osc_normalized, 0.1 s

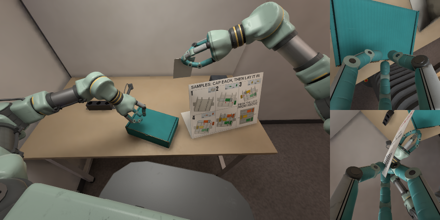R 549 28 421, -1 85 -52, -94 -18 -28, 0, tips 0 -8 146, 4 2 145, -7 5 145. L 456 202 167, 21 -43 -88, 39 -78 48, 12, tips 0 14 147, 12 -7 147, -12 -7 147. Base. Camera 101 15 665, 63 12 -76, 19 -98 0

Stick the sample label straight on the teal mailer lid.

[-0.001, 0.002, 0.000, 0.000, 0.000, 0.000, 1.00, 0.000, 0.000, 0.000, 0.000, 0.000, 0.000, 0.000, 0.000, 0.000, 0.000, 0.000, 0.000, 0.000, 0.000, 0.000, 0.82, 0.000, 0.000, 0.000, 0.000, 0.000, 0.000, 0.000, 0.000, 0.000, -0.031, 0.180, -0.052]
